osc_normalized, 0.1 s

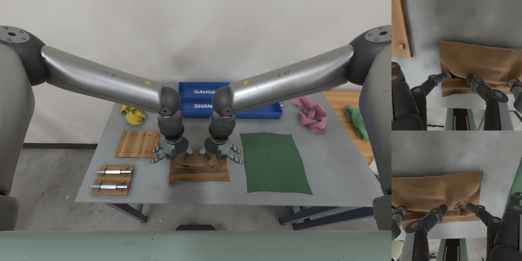R 430 -75 54, 0 1 -100, 0 -100 -1, 36, tips 0 -28 145, 23 101 131, 0 26 147, -23 101 131. L 432 70 52, 0 -2 -100, 0 -100 2, 37, tips 0 28 145, 23 -103 129, 0 -26 146, -23 -101 131. Base. Head 0 54. Camera 128 0 668, 58 0 -81, 0 -100 0

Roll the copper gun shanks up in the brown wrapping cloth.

[0.036, -0.001, -0.002, 0.000, 0.000, 0.000, 0.42, 0.000, 0.000, 0.000, 0.000, 0.000, 0.000, 0.000, 0.000, 0.000, 0.000, 0.000, 0.000, 0.040, -0.003, -0.002, 0.000, 0.000, 0.000, 0.42, 0.000, 0.000, 0.000, 0.000, 0.000, 0.000, 0.000, 0.000, 0.000, 0.000, 0.000, 0.000, 0.000, 0.000, 0.000, 0.000, 0.000]
